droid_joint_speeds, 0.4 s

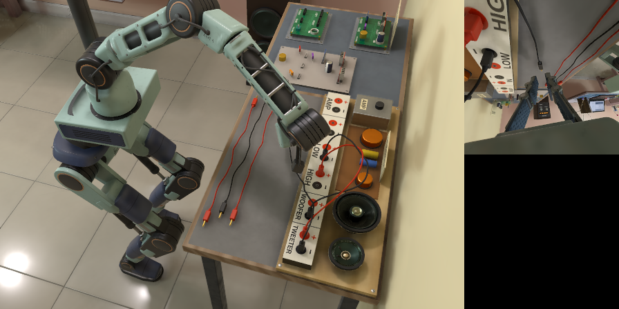R joints 5 50 -28 71 48 98 27, 549 -37 927, -19 63 -75, -92 -39 -9, 21. Torso joints 276. Base. Camera 630 -831 1801, -19 61 -77, 97 24 -5

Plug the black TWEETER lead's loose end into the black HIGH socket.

[0.10, 0.20, 0.09, -0.03, 0.17, 0.11, 0.22, 0.85, 0.000, 0.000, 0.000, 0.000]
